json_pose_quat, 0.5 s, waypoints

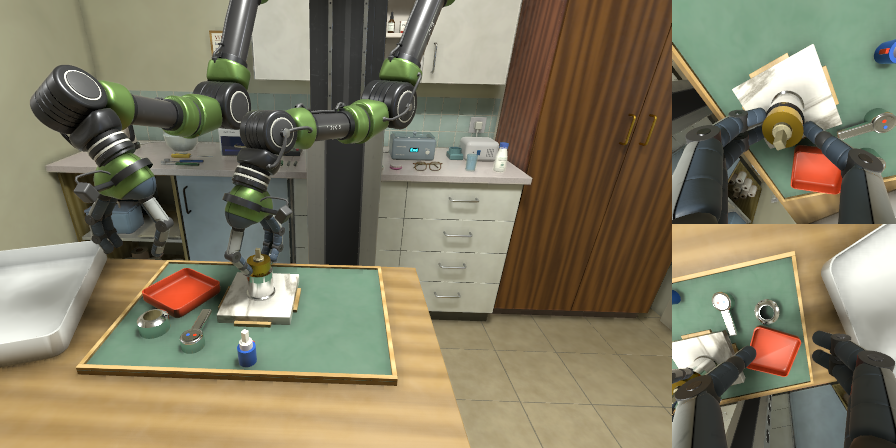R 578 -345 1040, 4 -7 -100, -11 -99 6, 62, tips 0 -40 145, 12 39 146, -12 39 146. L 519 -154 982, -9 6 -99, 85 -52 -10, 40, tips 0 29 145, 12 -28 146, -12 -27 147. Base. Camera 1117 4 1343, -90 -2 -43, -3 100 2
{"right": {"position": [0.578, -0.345, 1.040], "rotation": [0.032, 0.998, -0.053, 0.023], "gripper": 0.062, "thumb": [0.000, -0.040, 0.145], "index": [0.012, 0.039, 0.146], "middle": [-0.012, 0.039, 0.146]}, "left": {"position": [0.519, -0.154, 0.982], "rotation": [0.045, -0.872, -0.486, 0.024], "gripper": 0.040, "thumb": [0.000, 0.029, 0.145], "index": [0.012, -0.028, 0.146], "middle": [-0.012, -0.027, 0.147]}, "base": [0.000, 0.000, 0.000]}

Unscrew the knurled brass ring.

{"right": {"index": [0.012, 0.040, 0.147]}, "left": {"position": [0.519, -0.153, 0.982], "rotation": [0.037, -0.680, -0.731, 0.038], "gripper": 0.020, "thumb": [0.000, 0.006, 0.137], "index": [0.012, -0.010, 0.141], "middle": [-0.012, -0.009, 0.141]}}
